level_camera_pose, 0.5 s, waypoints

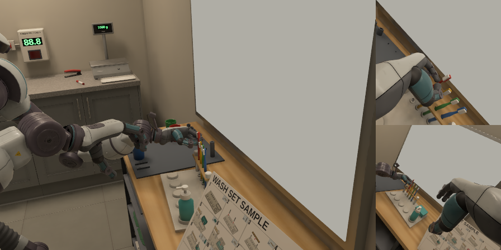R -191 415 845, 34 89 31, 67 -46 58, 85, tips 21 5 153, 33 111 155, 9 111 154. L 16 599 1319, 77 27 -58, -57 -11 -81, 0, tips 24 -44 133, 28 -68 136, 9 -56 79. Base. Camera 762, -2 36 93, 100 5 0
R452604461534589531567454558085t500500500i500500500m500500500 L504650580577527442443489419000t500500500i500500500m500500500 B500500500

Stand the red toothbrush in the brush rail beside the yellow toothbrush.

Rm500501500 L504653580t501497498i501504498
